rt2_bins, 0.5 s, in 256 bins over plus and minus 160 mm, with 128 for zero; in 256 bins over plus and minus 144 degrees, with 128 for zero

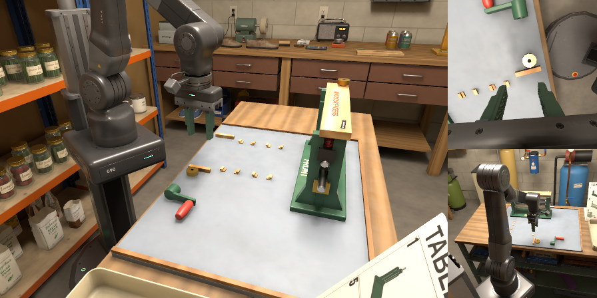R 432 93 135, 0 1 -100, -93 -36 0, 46. Base. Camera 1025 -314 468, -68 56 -47, 64 77 -1

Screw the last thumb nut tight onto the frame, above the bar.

0 121 109 84 128 128 139 148 128 128 128
